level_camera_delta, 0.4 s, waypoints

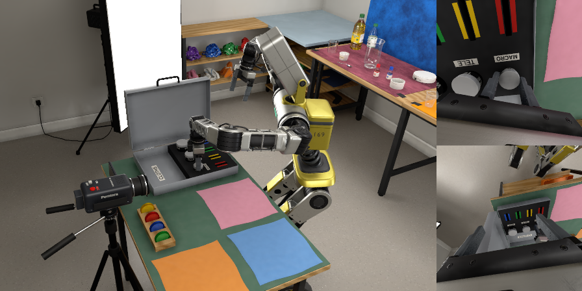R 119 847 1772, -23 97 -13, 47 -1 -88, 110. L -58 1066 1504, 0 100 0, 11 0 -99, 41. Base. Camera 1130, 2 54 84, 100 -3 0

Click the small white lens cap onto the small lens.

R500500500 L499494501500500500490 B500500500
